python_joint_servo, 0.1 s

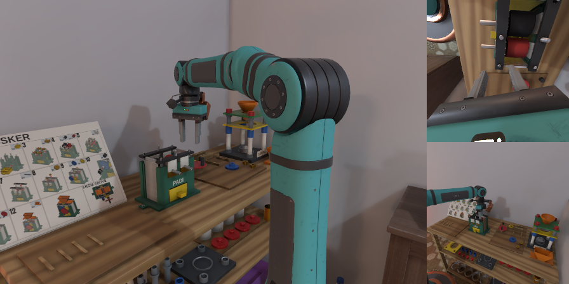R joints 22 -2 95 0 87 48, 592 -215 209, 0 0 -100, 94 33 0, 46. Base. Camera -149 453 464, 66 -70 -26, -73 -69 0
arm.servo_j([0.386, -0.041, 1.660, 0.003, 1.521, 0.844])
arm.gripper.move(0.046)
base.move(0.000, 0.000, 0.000)

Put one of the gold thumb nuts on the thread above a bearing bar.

arm.servo_j([0.468, -0.005, 1.650, 0.000, 1.494, 0.566])
